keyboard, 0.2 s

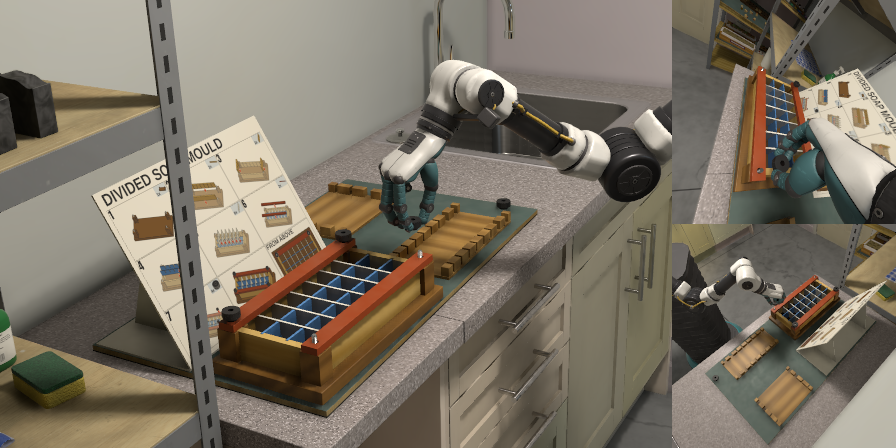R 83 657 1552, 0 100 0, -86 0 -51, 18, tips 15 28 124, 24 59 126, 6 61 125, -10 43 56, -22 42 51. Base. Camera 815, -2 39 92, 100 6 0

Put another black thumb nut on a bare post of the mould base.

> s1 x15
